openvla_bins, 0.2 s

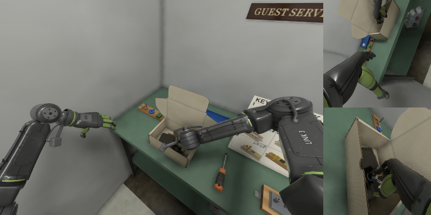R 101 194 649, 20 72 67, -25 -62 74, 16, tips 17 25 107, 17 68 108, 6 45 63, -10 43 56, -22 42 51. L -296 117 585, -8 58 81, -93 25 -27, 96, tips 15 21 118, 21 -114 119, 4 -115 120, -12 -115 117, -27 -107 100. Base. Head -12 40. Camera 1455, 0 -76 -64

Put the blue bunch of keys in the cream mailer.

128 135 133 128 128 128 5 128 128 128 128 128 128 128 128 128 128 128 128 128 128 128 128 128 128 128 128 128 255 128 128 128 128 128 128 128 128 128 128 128 128 128 128 128 128 128 128 128 128
